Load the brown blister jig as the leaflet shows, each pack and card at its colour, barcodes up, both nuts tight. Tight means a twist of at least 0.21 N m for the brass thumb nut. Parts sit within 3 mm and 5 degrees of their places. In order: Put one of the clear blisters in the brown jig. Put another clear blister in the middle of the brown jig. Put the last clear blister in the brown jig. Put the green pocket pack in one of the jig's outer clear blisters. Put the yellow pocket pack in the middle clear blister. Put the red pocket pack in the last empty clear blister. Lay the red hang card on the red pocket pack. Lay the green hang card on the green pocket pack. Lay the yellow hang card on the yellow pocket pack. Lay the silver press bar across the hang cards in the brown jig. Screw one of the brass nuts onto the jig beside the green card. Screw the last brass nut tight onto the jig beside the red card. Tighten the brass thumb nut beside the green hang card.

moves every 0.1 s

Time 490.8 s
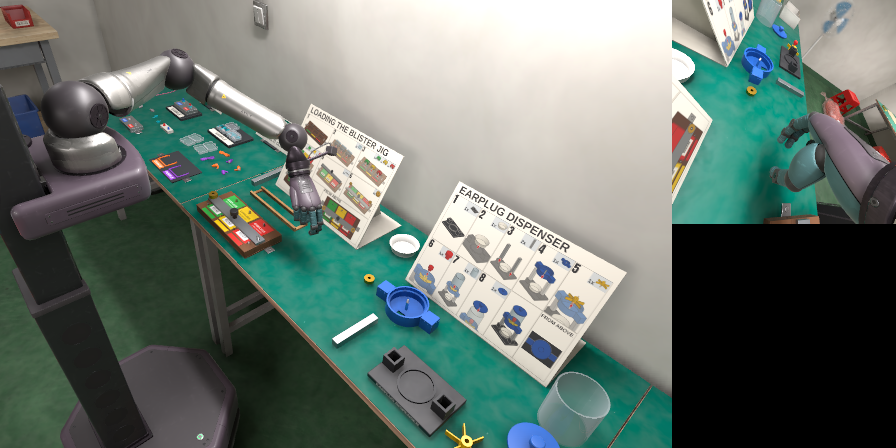C538 R494696489499600500541501409037t515520624i524573626m506573626r491540566l479539559e400611539

R572502455500470499500e567488476
R571505455500472498500
R569509457500474498500
R563514460501477498500
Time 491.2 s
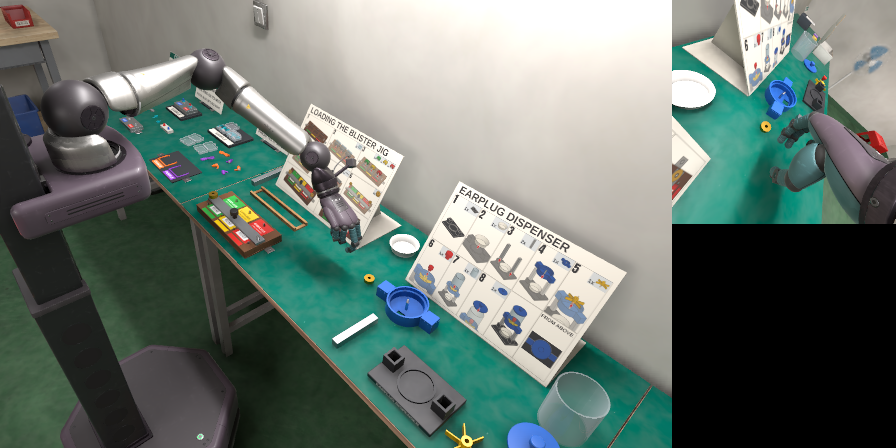C538 R517698474499600499568500426037t515520624i524573626m506573626r491540566l479539559e423606529

R555518465501480499500
R543522473501484499500
R532525481501487499500
R520524489501491498500
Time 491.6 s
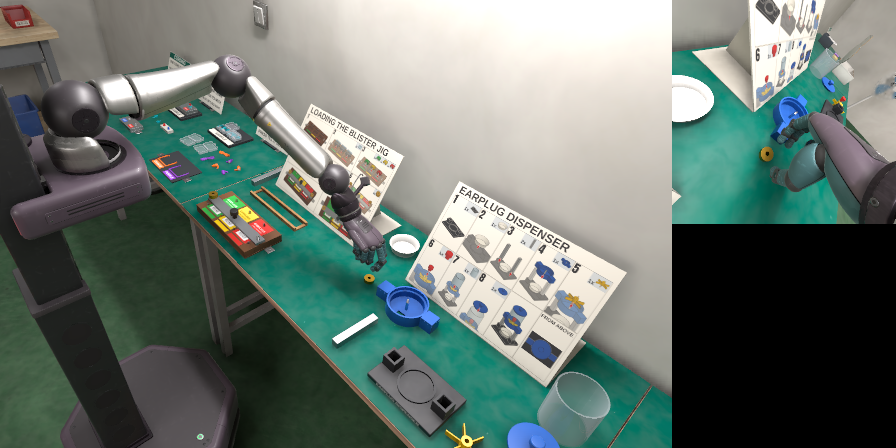C538 R531705465499600500580501440037t515520624i524573626m506573626r491540566l479539559e440604514

R511521494500494499500
R504513497500497499500
R501507499
hold
